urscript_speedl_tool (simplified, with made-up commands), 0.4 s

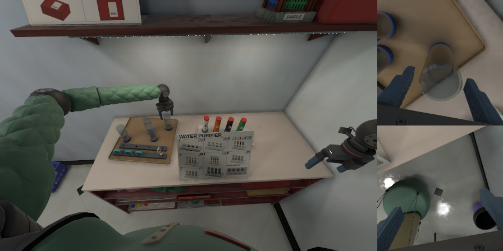R 539 503 235, 0 100 0, 99 0 -12, 110. L -163 674 716, 0 100 0, 85 0 53, 72. Base. Head 7 47. Camera 819, 0 74 68, 100 0 0

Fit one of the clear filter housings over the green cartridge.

right: speedl(in_tool([0.000, 0.000, 0.000, 0.00, 0.00, 0.00]), a=5)
right: rq_move(0)
left: speedl(in_tool([-0.002, -0.001, 0.056, 0.00, 0.00, 0.00]), a=5)
left: rq_move(87)
set_base([0.000, 0.000, 0.000])
set_head([0.00, 0.00])
